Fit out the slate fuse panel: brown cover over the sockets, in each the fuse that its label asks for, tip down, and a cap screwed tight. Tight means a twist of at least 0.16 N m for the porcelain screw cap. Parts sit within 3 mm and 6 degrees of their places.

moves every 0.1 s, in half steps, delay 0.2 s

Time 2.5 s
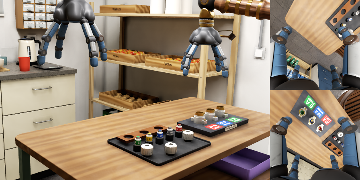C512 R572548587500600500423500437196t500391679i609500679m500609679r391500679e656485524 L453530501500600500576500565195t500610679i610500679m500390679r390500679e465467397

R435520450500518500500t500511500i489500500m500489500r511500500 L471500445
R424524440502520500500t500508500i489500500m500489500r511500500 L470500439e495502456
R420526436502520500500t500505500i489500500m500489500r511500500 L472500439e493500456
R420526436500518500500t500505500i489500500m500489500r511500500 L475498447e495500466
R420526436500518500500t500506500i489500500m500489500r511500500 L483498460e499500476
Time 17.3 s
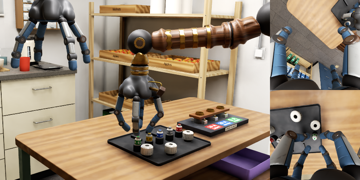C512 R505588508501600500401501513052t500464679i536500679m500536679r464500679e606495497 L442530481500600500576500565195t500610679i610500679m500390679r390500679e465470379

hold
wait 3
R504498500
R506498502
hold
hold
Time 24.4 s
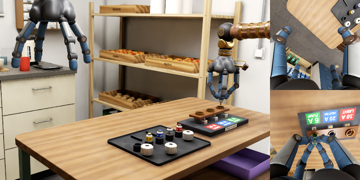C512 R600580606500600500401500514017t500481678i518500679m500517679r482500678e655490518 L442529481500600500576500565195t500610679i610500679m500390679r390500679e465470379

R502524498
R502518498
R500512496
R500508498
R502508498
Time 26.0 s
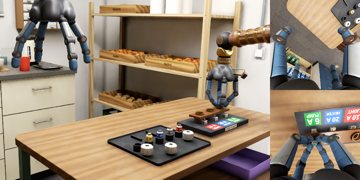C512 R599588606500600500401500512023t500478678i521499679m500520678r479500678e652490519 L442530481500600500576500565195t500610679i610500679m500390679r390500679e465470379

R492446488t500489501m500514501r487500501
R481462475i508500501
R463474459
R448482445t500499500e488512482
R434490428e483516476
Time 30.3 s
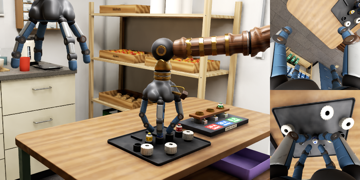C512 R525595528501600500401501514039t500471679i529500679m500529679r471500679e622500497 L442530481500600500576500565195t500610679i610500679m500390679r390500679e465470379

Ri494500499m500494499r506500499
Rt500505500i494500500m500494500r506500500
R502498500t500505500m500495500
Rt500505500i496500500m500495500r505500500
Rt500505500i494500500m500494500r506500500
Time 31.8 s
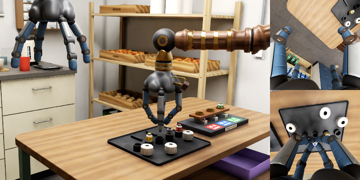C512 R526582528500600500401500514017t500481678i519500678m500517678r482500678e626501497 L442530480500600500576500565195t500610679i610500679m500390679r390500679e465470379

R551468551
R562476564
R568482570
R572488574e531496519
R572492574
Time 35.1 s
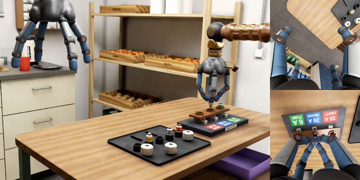C512 R585579592500600500401500514017t500481678i519500679m500517678r483500678e650495511 L442530481500600500576500565195t500610679i610500679m500390679r390500679e465470379

R500526498
R502524498
R502518498
R500512498
R502510498
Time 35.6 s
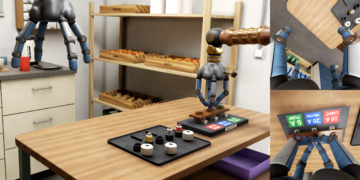C512 R585585592500600500401500514017t500481678i519500679m500517678r483500678e649495511 L442530481500600500576500565195t500610679i610500679m500390679r390500679e465470379

R502510498i485500492r514501493
R502506498
hold
hold
Rt500506497i489500494m501489494r510501494
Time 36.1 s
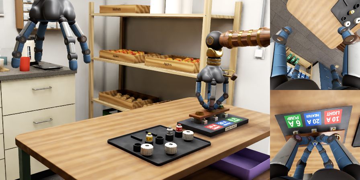C512 R585588592500600500401500514017t500481678i519499679m500517678r482500679e648495511 L442530481500600500576500565195t500610679i610500679m500390679r390500679e465470379

Rt500502499i496500498m500496498r504500498
R500500498500498500500t500499500i501500500m500501500r499500500
Rt500499500i501500500r499500500
R502500498500498500500t500498500i502500500m500502500r498500500
R502496498t500498499i502500499m500502499r497501500
R502474498t500494499i506500499m500508499r492501500e508494508
R500452498t500489500i511500500m500513500r487501500
R496448492t500487501i513500501m500515501r485500500
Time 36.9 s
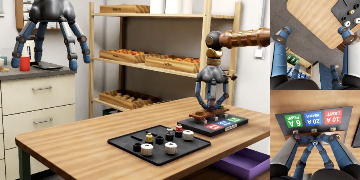C512 R585587592501600500401501512023t500478678i522499678m500520678r480500679e649495511 L442530481500600500576500565195t500610679i610500679m500390679r390500679e465470379

R489458480t500491501
R475470465
R459480451
R446488434500502500500i501501500
R438492426
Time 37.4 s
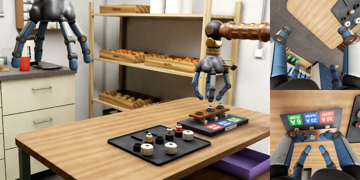C512 R580576587500600500401500513051t500465679i535499679m500535679r464500678e649497507 L442529481500600500576500565195t500610679i610500679m500390679r390500679e465470379

R436496422e477510481
R436496422500502500500e476508485
R438500422
R440504424
R444510432498502502500
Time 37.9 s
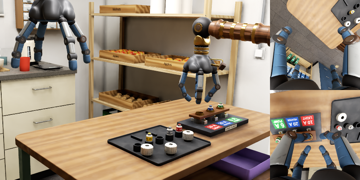C512 R563574567501600501401500514052t500464679i535500679m500536679r464500678e643501499 L442530481500600500576500565195t500610679i610500679m500390679r390500679e465470379

R450514441
R459520449500502500500
R469524459
R479528469
R487532480
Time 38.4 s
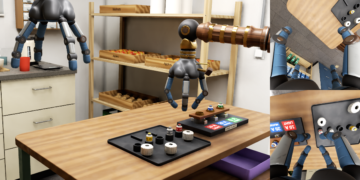C512 R548579550501600500401501516052t500464679i535500679m500536679r464500678e637503495 L442530481500600500576500565195t500610679i610500679m500390679r390500679e465470379

R494530490500502502500
R500526496
R504522500500502502500e498494512
R504518500500504500500
R504510500500504500500
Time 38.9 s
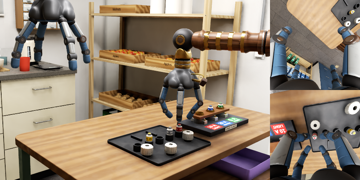C512 R545587546501600500402500517052t500464679i535500679m500536679r464500678e635503495 L442530481500600500576500565195t500610679i610500679m500390679r390500679e465470379

hold
hold
hold
hold
hold
R504498500
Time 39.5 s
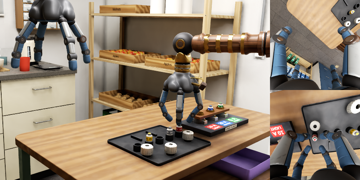C512 R545589546500600500402500519052t500464679i535500679m500536679r464500678e635503495 L442530481500600500576500565195t500610679i610500679m500390679r390500679e465470379

hold
R504500500
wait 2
R502510498t500502501i497500500m500497500r502500501
R502522498t500504501i494500500m500495500r504500501
R504524500t500505500m500495500
R504520500t500506500i494500500m500494500r506500500
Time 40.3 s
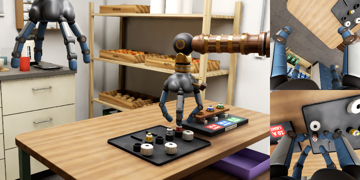C512 R545591546501600500402500519050t500465679i534500679m500535679r464500679e635503495 L442530481500600500576500565195t500610679i610500679m500390679r390500679e465470379

R502516498t500506500i494500500m500494500r506500500
R502512498t500506500i494500500m500494500r506500500
R502506500t500506499i494500499m500494499r506500499
Rt500506499i494500499m500494499r507500499
R504498498t500505500i494500500m500494500r506500500
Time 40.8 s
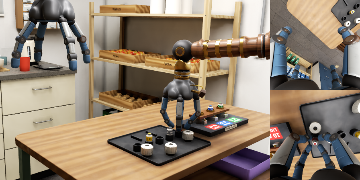C512 R545596546501600500402501519033t500474679i526500679m500526679r472500680e634502496 L442530481500600500576500565195t500610679i610500679m500390679r390500679e465470379

R504498498t500504500r505500500
Rt500504500i495500500m500495500r505500500
Rt500505500i494500500m500494500r506500500
Rt500500499i499500500m500499500r503500500
Rt500503497i494500496m500494496r506500496
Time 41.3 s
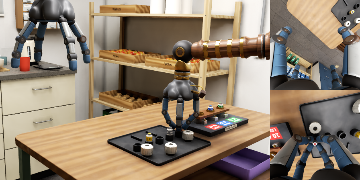C512 R545596546500600500402500519020t500481679i519500680m500520679r480500679e634502495 L442530481500600500576500565195t500610679i610500679m500390679r390500679e465470379

R504498498t500507495i488500492m500488492r512500492
R504480500t500511495i484500491m500484491r515500491
R502458500t500508496i487500493m500488493r512500493
R502438498m500488494
R504428500t500508496i487500493r513500493
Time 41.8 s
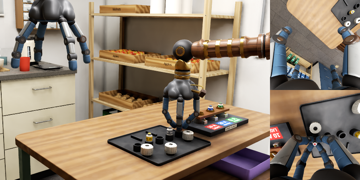C512 R545593547500600500402500519017t500482678i518500679m500518678r481500679e635503495 L442530481500600500576500565195t500610679i610500679m500390679r390500679e465470379

R510426508t500509495i485500492m500486492r514500492
R517430518e509492522
R533446537e515490528
R544462555m500486493
R556478568
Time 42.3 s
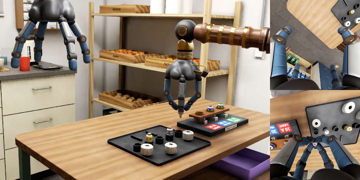C512 R547574549500600501402500519017t500482678i518500679m500518678r481500678e638503496 L442530480500600500576500565195t500610679i610500679m500390679r390500679e465470379

R562490574
R562496570
R554500564
R547506553
R537510543e511486530
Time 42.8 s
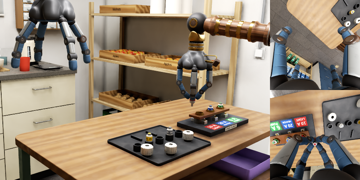C512 R563571568500600500402500519017t500482678i518500679m500518678r481500678e644500501 L442530481500600500576500565195t500610679i610500679m500390679r390500679e465470379

R529514531
R521516523
R512516512
R506516502
R502518498
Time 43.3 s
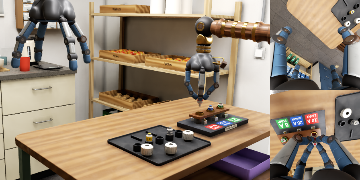C512 R571575578500600500402500519017t500482678i518500679m500518678r481500678e646498505 L442530481500600500576500565195t500610679i610500679m500390679r390500679e465470379

R500514498
R502506498
hold
hold
hold
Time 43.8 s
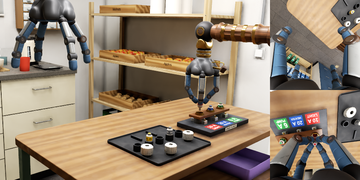C512 R571578578501600500402501519017t500482678i518500679m500518678r481500678e645499505 L442530481500600500576500565195t500610679i610500679m500390679r390500679e465470379

R502512498
R500526496
R500528496
R502526498
R502520498
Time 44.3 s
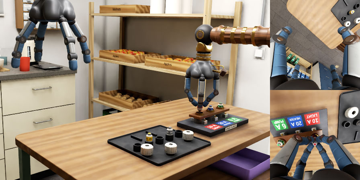C512 R571583578501600500402501519017t500482678i518500679m500518678r481500678e645499505 L442530481500600500576500565195t500610679i610500679m500390679r390500679e465470379

R502514498
R502510498
R504510498
hold
hold
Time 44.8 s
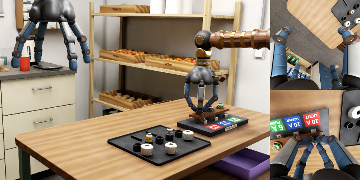C512 R571587578501600500402500519017t500482678i518500679m500518678r481500678e644499505 L442530481500600500576500565195t500610679i610500679m500390679r390500679e465470379

hold
Rt500504498i492500496m500493496r507500496
R502500500500498500500t500501500i499500500m500499500r501500500
Rt500499500i501500500m500501500r499500500
R502500498500498500500t500498500i502500500m500502500r499500500
Rt500498499i503500499m500502499r498500499
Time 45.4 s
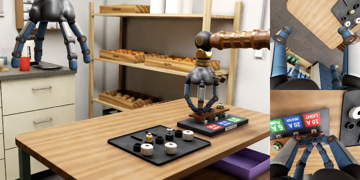C512 R571588578500600500402500519019t500481679i518500679m500519679r480500679e644498505 L442530481500600500576500565195t500610679i610500679m500390679r390500679e465470379

R500496498500498500500t500497500i503500500m500503500r498500500
R500474498t500492500i510500500m500509500r492500500
R502452496500498500500t500486500i515500500m500514500r486500500
R500448490500490500500t500482500i518500500m500518500r482500500
R495454480500478500500i515500500m500515500e510496504
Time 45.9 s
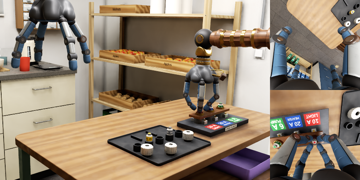C512 R570583578500600500401500517035t500472678i527500678m500527678r473500679e645499505 L442530481500600500576500565195t500610679i610500679m500390679r390500679e465470379

R487468462500466500500i509500501m500509501e508500498
R478480443500458500500e504506488
R470490425498454500500r498500500
R466494413498452500500i501500500
R464498409500450500500
